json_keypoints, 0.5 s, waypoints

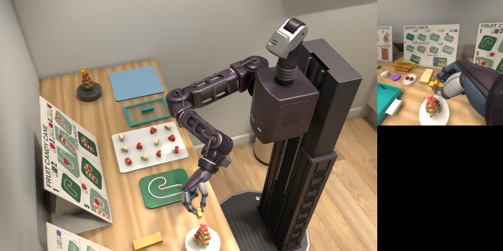R 426 277 1044, 3 68 -73, 100 -5 0, 7, tips 11 29 104, 20 47 105, 5 50 105, -9 36 47, -18 35 42. Base. Camera 619 842 1968, -20 -69 -70, -96 28 0
{"arm": {"points": [422.2, 195.3, 1131.5, 412.9, 277.6, 1043.7, 439.4, 276.3, 1043.7], "thumb": [10.9, 29.4, 103.9], "index": [20.4, 47.5, 104.6], "middle": [5.4, 49.7, 105.3], "ring": [-8.7, 35.7, 46.8], "little": [-18.3, 35.1, 42.5]}, "base": [0.0, 0.0, 0.000]}

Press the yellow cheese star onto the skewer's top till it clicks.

{"arm": {"points": [416.7, 214.2, 1111.9, 408.3, 296.6, 1024.5, 428.3, 296.2, 1024.5], "thumb": [13.2, 43.2, 99.0], "index": [18.2, 40.9, 102.1], "middle": [5.4, 42.7, 102.3], "ring": [-9.0, 35.1, 47.3], "little": [-18.1, 35.1, 42.5]}, "base": [-0.1, -0.1, 0.000]}
